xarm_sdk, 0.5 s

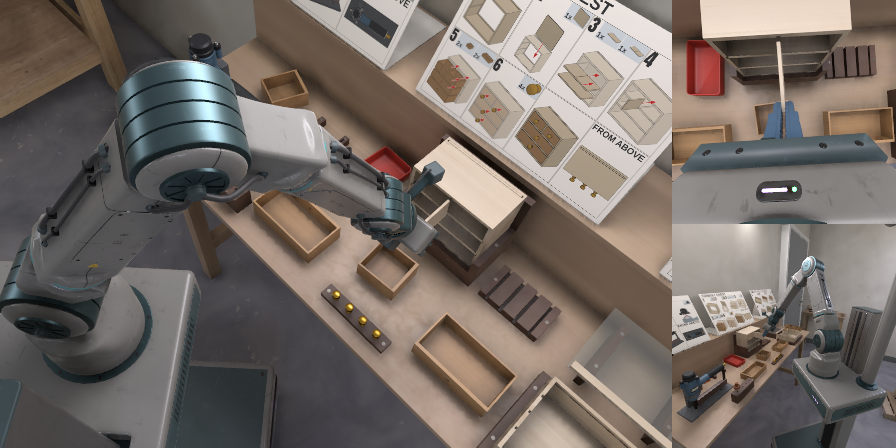R 256 -492 180, 32 -38 -87, -69 -72 6, 4. Base. Camera -240 -341 1030, 51 -2 -86, 4 -100 4
arm.set_servo_cartesian([256.1, -491.8, 180.2, 175.9, -29.7, -41.4])
arm.set_gripper_position(29)
base.move(0.0, 0.0, 0.0)

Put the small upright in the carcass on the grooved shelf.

arm.set_servo_cartesian([258.9, -493.7, 179.1, 179.2, -30.1, -43.6])
arm.set_gripper_position(0)
